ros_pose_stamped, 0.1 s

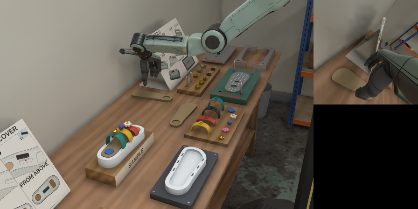R 734 77 108, 0 0 -100, 28 -96 0, 84, tips 20 5 149, 30 108 150, 8 108 150, -13 48 80. Base. Camera -365 1301 879, 57 -66 -49, -77 -64 -4
pose: {position: {x: 0.7340, y: 0.0775, z: 0.1078}, orientation: {x: 0.990, y: 0.141, z: -0.001, w: 0.001}}
gripper: {position: 0.0840}
thumb: {thumb_x: 0.0197, thumb_y: 0.0046, thumb_z: 0.1487}
index: {index_x: 0.0302, index_y: 0.1076, index_z: 0.1499}
middle: {middle_x: 0.0081, middle_y: 0.1080, middle_z: 0.1498}
ring: {ring_x: -0.0130, ring_y: 0.0482, ring_z: 0.0797}
base: {forward: 0.0000, left: 0.0000, turn_left: 0.000}

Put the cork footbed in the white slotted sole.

pose: {position: {x: 0.7341, y: 0.0775, z: 0.1006}, orientation: {x: 0.990, y: 0.142, z: -0.001, w: 0.001}}
gripper: {position: 0.0839}
index: {index_x: 0.0303, index_y: 0.1081, index_z: 0.1499}
middle: {middle_x: 0.0082, middle_y: 0.1078, middle_z: 0.1498}
ring: {ring_x: -0.0130, ring_y: 0.0482, ring_z: 0.0796}
